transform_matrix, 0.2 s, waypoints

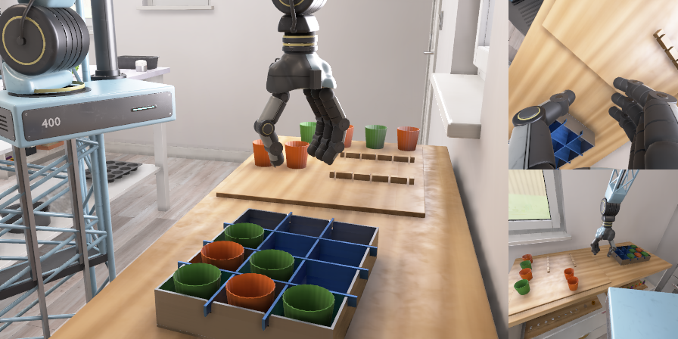R 533 236 114, 1 2 -100, 39 92 2, 65, tips 0 -45 176, 30 43 178, 0 44 179, -30 42 178. Camera 1111 -466 356, -67 68 -29, 71 70 0
matrix: -0.920 0.392 0.011 0.533 0.393 0.920 0.019 0.236 -0.002 0.021 -1.000 0.114; gripper: 0.065; thumb: 0.000 -0.045 0.176; index: 0.030 0.043 0.178; middle: 0.000 0.044 0.179; ring: -0.030 0.042 0.178

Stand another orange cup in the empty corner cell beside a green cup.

matrix: -0.920 0.391 0.007 0.496 0.391 0.920 0.022 0.279 0.002 0.023 -1.000 0.114; index: 0.030 0.042 0.178
